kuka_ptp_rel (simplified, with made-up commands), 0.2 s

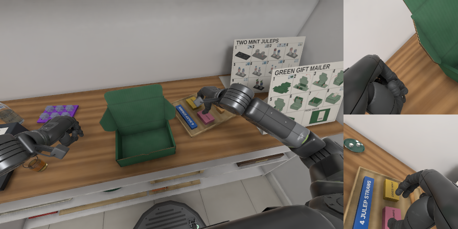R joints 34 52 -35 127 28 -79 54, 472 -236 938, 20 5 -98, 98 -5 20, 46, tips 15 16 124, 24 75 125, 6 79 125, -10 41 66, -21 39 60. L joints 45 78 -57 135 34 -50 56, 421 251 941, 25 -7 -96, -93 25 -26, 0, tips 21 -44 80, 18 -48 124, 6 -44 74, -10 -40 66, -22 -39 60. Torso joints 298. Base. Head -12 48. Camera 85 -16 1384, 63 -14 -77, -21 -98 1

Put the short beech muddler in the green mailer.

R: PTP_REL {A1 0.60, A2 -2.41, A3 -0.06, A4 -2.80, A5 -3.98, A6 -4.16, A7 4.21}
R: GRIP(38.5)
R: SET_thumb({thumb_x 0.0, thumb_y -2.3, thumb_z 0.2})
R: SET_middle({middle_x 0.0, middle_y -0.7, middle_z 0.1})
